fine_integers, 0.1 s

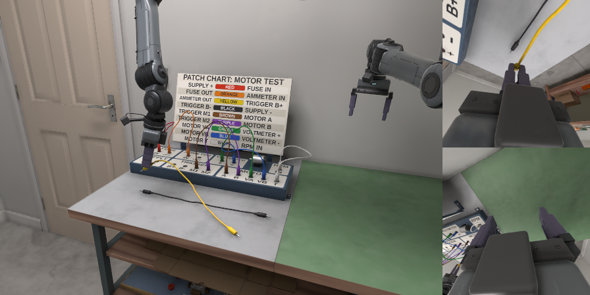R 369 -78 1121, 1 2 -100, 1 -100 -2, 94. L -119 504 979, -15 20 -97, -80 -60 0, 10. Base. Camera -732 -156 1353, 80 49 -34, 52 -85 1
36931,-7808,112137,-31200,-217,-88,9400,-11872,50415,97943,-26985,13408,3360,1042,0,0,0

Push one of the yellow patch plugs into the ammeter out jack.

36929,-7806,112138,-31202,-215,-78,9400,-7403,50495,98778,-28923,11781,736,42,-4,11,0
